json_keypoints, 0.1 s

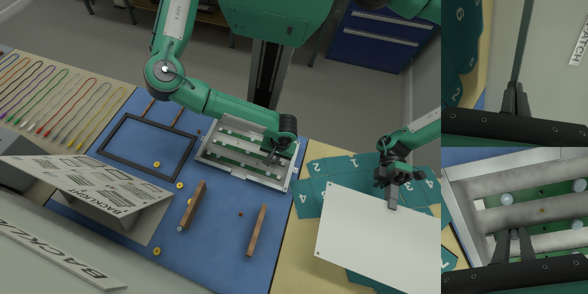R 381 153 784, 0 0 -100, -1 -100 0, 16. L 463 503 896, 100 0 0, 0 1 100, 1. Base. Camera 793 131 1549, -44 -21 -87, -38 93 -3
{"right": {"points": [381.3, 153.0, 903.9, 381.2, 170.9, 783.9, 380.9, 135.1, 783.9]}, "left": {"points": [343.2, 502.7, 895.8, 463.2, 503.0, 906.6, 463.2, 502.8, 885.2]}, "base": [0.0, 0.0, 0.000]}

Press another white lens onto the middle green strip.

{"right": {"points": [382.4, 152.5, 903.8, 382.1, 162.8, 783.8, 381.9, 142.4, 783.8]}, "left": {"points": [344.3, 503.4, 895.2, 464.2, 503.6, 905.9, 464.3, 503.5, 885.9]}, "base": [0.1, 0.2, 0.000]}
